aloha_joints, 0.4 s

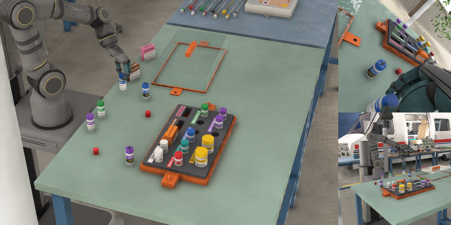R joints -56 -20 7 137 -37 69 108, 259 173 82, 0 0 -100, 87 -49 0, 16, tips 12 24 104, 19 52 105, 3 53 105. Torso joints 465. Camera 1003 -1361 1120, -29 77 -58, 94 34 -1
[-0.977, -0.341, 0.129, 2.391, -0.649, 1.205, 1.887, 0.20, 0.012, 0.024, 0.104, 0.019, 0.052, 0.105, 0.003, 0.053, 0.105, 0.465]

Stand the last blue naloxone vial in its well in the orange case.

[-0.863, -0.330, -0.165, 2.290, -0.758, 1.006, 1.475, 0.02, 0.015, 0.044, 0.098, 0.017, 0.040, 0.101, 0.003, 0.047, 0.103, 0.466]
